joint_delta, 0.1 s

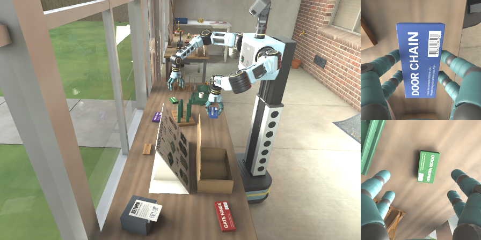R joints 93 47 -121 78 99 -63 5, 527 -316 133, -2 0 -100, 92 40 -2, 87, tips 19 -52 131, 19 51 131, -19 51 131, -19 -51 131. L joints 78 38 -110 123 66 -73 75, 325 94 120, 0 0 -100, -97 26 0, 49, tips 19 32 131, 19 -33 131, -19 -33 131, -19 32 131. Torso joints 769. Base. Camera 740 1406 864, -12 -85 -51, -99 13 2

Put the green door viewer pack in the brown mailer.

R453456492416521546540501t500500500i500500500m500500500r500500500 L501501501502501499501485t500490498i500517496m500517497r500484497 B500500500
